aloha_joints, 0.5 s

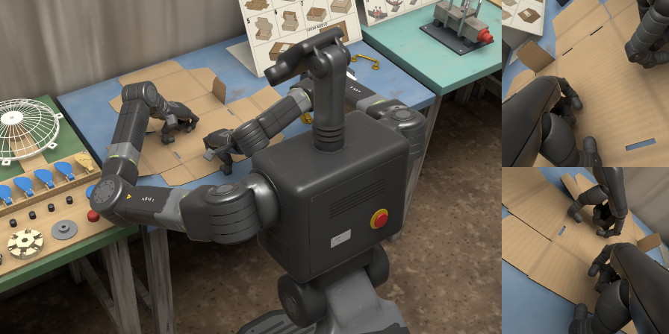R joints 86 11 -92 121 32 -105 102, 423 40 8, 13 0 -99, 99 1 13, 26, tips 16 19 106, 16 75 108, 6 43 74, -10 40 66, -21 39 60. L joints 71 26 -53 79 83 -75 -40, 571 69 -1, 1 -2 -100, -18 98 -2, 26, tips 16 -19 107, 16 -75 108, 6 -44 74, -10 -40 66, -21 -39 60. Torso joints 172. Base. Camera -655 684 1211, 59 -41 -69, -55 -84 3
[1.233, 0.460, -0.928, 1.385, 1.440, -1.309, -0.695, 0.27, 0.016, -0.019, 0.107, 0.016, -0.075, 0.108, 0.006, -0.044, 0.074, -0.010, -0.040, 0.066, -0.021, -0.039, 0.060, 1.494, 0.201, -1.613, 2.105, 0.554, -1.830, 1.778, 0.27, 0.016, 0.019, 0.106, 0.016, 0.075, 0.108, 0.006, 0.043, 0.074, -0.010, 0.040, 0.066, -0.021, 0.039, 0.060, 0.172, 0.000, 0.000, 0.000]

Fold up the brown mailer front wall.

[1.218, 0.457, -0.938, 1.374, 1.434, -1.303, -0.707, 0.33, 0.017, -0.015, 0.109, 0.015, -0.081, 0.111, 0.006, -0.044, 0.074, -0.010, -0.040, 0.066, -0.021, -0.039, 0.060, 1.489, 0.213, -1.608, 2.057, 0.597, -1.774, 1.750, 0.27, 0.016, 0.019, 0.106, 0.016, 0.076, 0.107, 0.006, 0.043, 0.073, -0.010, 0.040, 0.066, -0.021, 0.039, 0.060, 0.171, 0.000, 0.000, 0.000]
